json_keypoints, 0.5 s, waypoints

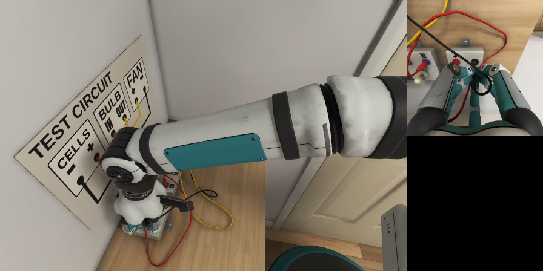R 693 204 941, 11 4 -99, 61 79 10, 7, tips 0 -13 145, 13 -2 144, 6 9 144, -6 8 143, -10 -4 144. Camera 464 326 1452, 33 -61 -72, -88 -47 -1
{"arm": {"points": [680.1, 199.5, 1060.2, 685.3, 193.4, 939.8, 701.6, 214.3, 942.3], "thumb": [0.0, -13.0, 144.6], "index": [12.6, -2.1, 143.7], "middle": [6.3, 9.0, 144.0], "ring": [-6.4, 7.6, 143.0], "little": [-10.3, -3.8, 143.9]}}

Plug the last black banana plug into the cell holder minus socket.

{"arm": {"points": [674.6, 199.8, 1047.2, 685.2, 194.9, 927.3, 697.4, 210.7, 929.4], "thumb": [0.0, -7.5, 141.1], "index": [3.4, -1.6, 139.1], "middle": [1.2, 1.9, 138.9], "ring": [-2.1, 3.0, 139.7], "little": [-1.9, -0.8, 138.8]}}
